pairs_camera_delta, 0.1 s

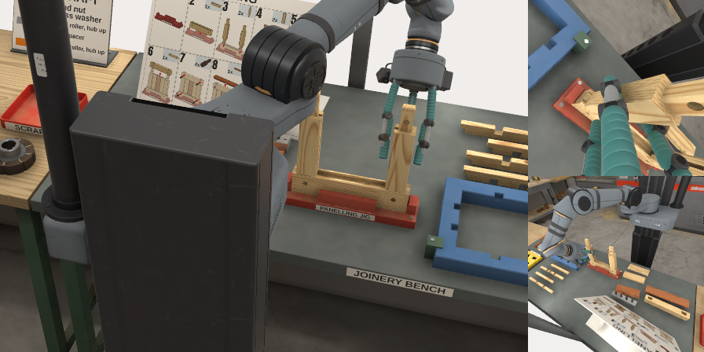R 265 -39 1577, -19 98 -2, -17 -6 -98, 60. Base. Camera 1914, 3 -77 -64

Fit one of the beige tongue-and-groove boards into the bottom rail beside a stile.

position x=+1 y=-2 z=+0 | base forward=+0 left=+0 turn_left=+0.0
